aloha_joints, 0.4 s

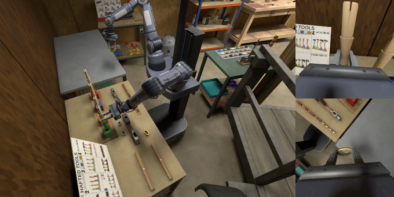R joints 76 10 49 101 -18 61 -67, 374 -429 1083, 12 12 -99, 71 -71 0, 46. L joints 17 68 15 101 -6 -69 -33, 658 171 942, 99 0 -14, 0 -100 0, 26. Torso joints 591. Base. Camera 622 800 1746, -30 -60 -74, -89 45 -1
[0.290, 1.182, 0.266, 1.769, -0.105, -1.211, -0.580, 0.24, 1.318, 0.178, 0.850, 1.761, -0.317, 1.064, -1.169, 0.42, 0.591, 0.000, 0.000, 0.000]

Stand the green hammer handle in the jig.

[0.298, 1.219, 0.259, 1.740, -0.128, -1.217, -0.562, 0.00, 1.318, 0.178, 0.850, 1.761, -0.316, 1.064, -1.169, 0.33, 0.591, 0.000, 0.000, 0.000]
